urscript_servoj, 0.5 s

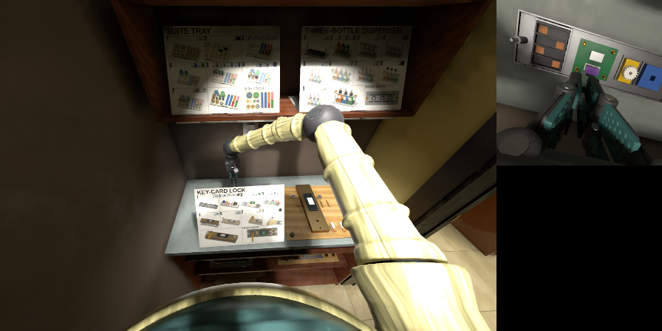R joints 101 6 46 72 -62 -55 53, 856 51 119, 0 0 -100, 1 100 0, 7. Torso joints 836. Base. Camera 135 -4 843, 76 -3 -65, -5 -100 0
servoj([1.7677, 0.1048, 0.8078, 1.2576, -1.0740, -0.9647, 0.9202])
rq_move(238)
set_torso([0.836])
set_base([0.000, 0.000, 0.0000])

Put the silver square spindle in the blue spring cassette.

servoj([1.7246, -0.0726, 0.8444, 1.1337, -1.0538, -1.0019, 0.9908])
rq_move(254)
set_base([0.000, 0.000, -0.0003])
